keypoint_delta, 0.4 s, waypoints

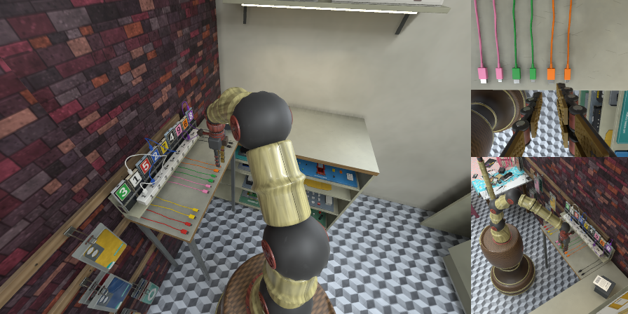R -81 673 625, -1 100 1, 26 -1 96, 22. Base. Camera 763, 0 72 70, 100 0 0

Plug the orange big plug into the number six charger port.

R467554515498500500502500499 B500500500
